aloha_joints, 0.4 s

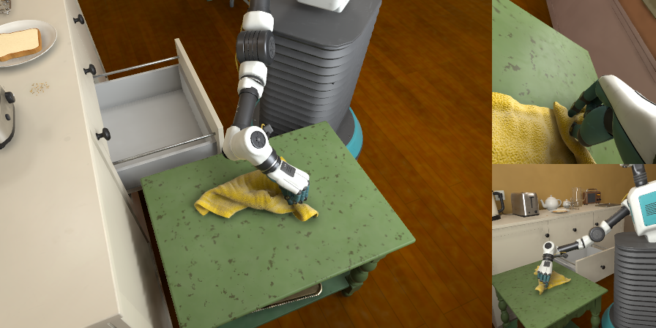R joints 61 -18 29 -143 69 73, 590 186 555, 15 21 -97, -24 96 17, 0, tips 8 36 123, 17 53 125, 6 44 68, -10 42 60, -22 41 53. Torso joints 126. Camera 1096 311 1383, -53 -29 -80, -48 88 0
[1.063, -0.315, 0.508, -2.496, 1.210, 1.274, 0.00, 0.008, 0.036, 0.123, 0.017, 0.053, 0.125, 0.006, 0.044, 0.068, -0.010, 0.042, 0.060, -0.022, 0.041, 0.053, 0.126]

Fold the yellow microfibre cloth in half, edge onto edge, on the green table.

[1.062, -0.313, 0.496, -2.494, 1.206, 1.271, 0.35, 0.019, 0.011, 0.124, 0.015, 0.076, 0.125, 0.006, 0.043, 0.072, -0.010, 0.041, 0.064, -0.021, 0.039, 0.059, 0.126]
